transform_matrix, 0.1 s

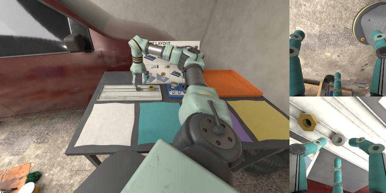R 475 -511 68, 0 0 -100, 73 69 0, 56, tips 0 -36 147, 31 18 146, -31 18 147. L 337 392 170, 0 0 -100, 0 -100 0, 142, tips 0 82 147, 71 -41 147, -71 -41 147. Base. Head -52 42. Camera 76 -66 483, 46 -58 -67, -79 -62 0
right matrix: -0.688 0.726 -0.001 0.475 0.726 0.688 -0.001 -0.511 0.000 -0.002 -1.000 0.068; gripper: 0.056; thumb: 0.000 -0.036 0.147; index: 0.031 0.018 0.146; middle: -0.031 0.018 0.147
left matrix: 1.000 0.000 -0.002 0.337 0.000 -1.000 -0.001 0.392 -0.002 0.001 -1.000 0.170; gripper: 0.142; thumb: 0.000 0.082 0.147; index: 0.071 -0.041 0.147; middle: -0.071 -0.041 0.147
base: 0.000 0.000 0.000
head: -0.906 0.733

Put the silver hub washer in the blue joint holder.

right matrix: -0.688 0.725 0.002 0.477 0.725 0.688 0.000 -0.509 -0.001 0.001 -1.000 0.049; middle: -0.032 0.018 0.147
left matrix: 1.000 0.000 0.000 0.337 0.000 -1.000 -0.002 0.391 0.000 0.002 -1.000 0.170
